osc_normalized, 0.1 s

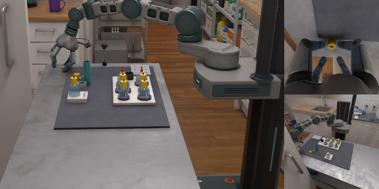R 770 -320 37, 34 3 -94, 61 76 24, 57, tips 0 -38 157, 38 0 158, 0 38 157, -38 0 158. Camera 539 1809 743, -7 -92 -38, -100 7 2

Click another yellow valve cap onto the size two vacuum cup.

[-0.002, 0.000, -0.004, 0.000, 0.000, 0.000, 0.28, 0.000, 0.000, 0.000, 0.000, 0.000, 0.000, 0.000, 0.000, 0.000, 0.000, 0.000, 0.000]
